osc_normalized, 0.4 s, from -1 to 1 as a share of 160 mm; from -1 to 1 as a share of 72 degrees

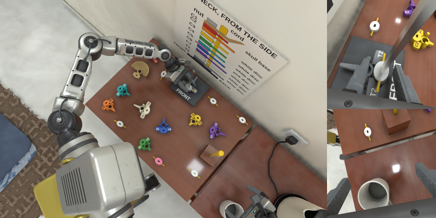R 438 -322 183, -10 42 -90, 97 23 0, 110. L 550 178 64, 25 -68 -69, -94 -35 0, 40. Base. Camera 263 -67 1117, 12 19 -97, 86 -52 0

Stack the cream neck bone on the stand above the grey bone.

[-0.020, 0.033, -0.010, 0.003, -0.002, 0.000, -1.00, -0.009, 0.024, 0.022, 0.000, 0.000, 0.000, 0.27, 0.000, 0.000, 0.000]
